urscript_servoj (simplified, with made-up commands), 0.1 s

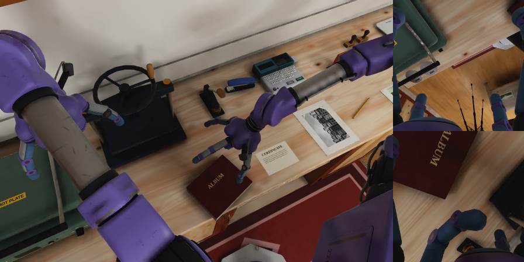R joints -19 104 136 91 -47 96, 459 -288 118, 35 29 -89, 83 -54 15, 195, tips 0 -117 176, 140 0 161, 0 122 173, 26 0 113. L joints 107 -18 7 125 149 -153, 727 13 434, 1 -1 -100, -38 -93 0, 195, tips 0 110 179, 110 0 179, 0 -110 179, -110 0 179. Camera 348 126 979, 24 -45 -86, -88 -48 0
right: servoj([-0.3279, 1.8180, 2.3692, 1.5949, -0.8168, 1.6813])
right: rq_move(0)
right: set_thumb([0.000, -0.117, 0.176])
right: set_index([0.140, 0.000, 0.161])
right: set_middle([0.000, 0.122, 0.173])
right: set_ring([0.026, 0.000, 0.113])
left: servoj([1.8715, -0.3200, 0.1247, 2.1883, 2.5951, -2.6685])
left: rq_move(0)
left: set_thumb([0.000, 0.110, 0.179])
left: set_index([0.110, 0.000, 0.179])
left: set_middle([0.000, -0.110, 0.179])
left: set_ring([-0.110, 0.000, 0.179])

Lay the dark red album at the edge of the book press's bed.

right: servoj([-0.3833, 1.8961, 2.3640, 1.7407, -0.7658, 1.5195])
right: set_middle([0.000, 0.121, 0.173])
right: set_ring([0.025, 0.000, 0.113])
